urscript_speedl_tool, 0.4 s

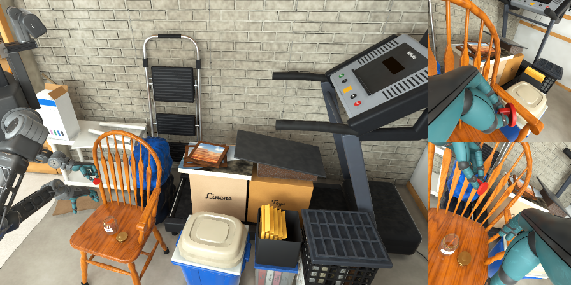R -658 1059 1008, 1 100 0, 58 0 82, 91, tips 15 -7 125, 21 100 126, 4 100 125, -13 101 122. L -670 1060 1194, 55 64 -53, -69 0 -72, 0, tips 15 -38 124, 16 -55 125, 7 -45 63, -10 -43 56. Base. Camera 1931, -1 57 82, 100 2 0

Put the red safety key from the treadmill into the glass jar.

speedl(in_tool([0.000, 0.000, 0.087, 0.00, 0.00, 0.00]), a=5) # right
rq_move(11) # right
set_thumb([0.000, 0.000, 0.000]) # right
set_index([0.000, 0.000, 0.000]) # right
set_middle([0.000, 0.000, 0.000]) # right
set_ring([0.000, 0.000, 0.000]) # right
speedl(in_tool([-0.067, 0.000, 0.056, 0.00, 0.00, 0.00]), a=5) # left
rq_move(255) # left
set_thumb([0.000, 0.000, 0.000]) # left
set_index([0.000, 0.000, 0.000]) # left
set_middle([0.000, 0.000, 0.000]) # left
set_ring([0.000, 0.000, 0.000]) # left
set_base([0.000, 0.000, 0.000])
